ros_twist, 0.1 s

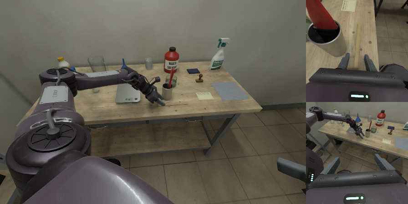R 347 -81 398, 25 76 -60, 95 -30 1, 110. L 584 364 39, 48 -48 -74, -71 -71 0, 46. Camera 117 53 595, 54 45 -71, 64 -77 0

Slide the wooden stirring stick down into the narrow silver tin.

right_twist: {linear: {x: 0.000, y: 0.000, z: 0.000}, angular: {x: 0.00, y: 0.00, z: 0.00}}
right_gripper: {position: 0.110}
left_twist: {linear: {x: 0.023, y: -0.023, z: -0.060}, angular: {x: 0.00, y: 0.00, z: 0.00}}
left_gripper: {position: 0.046}
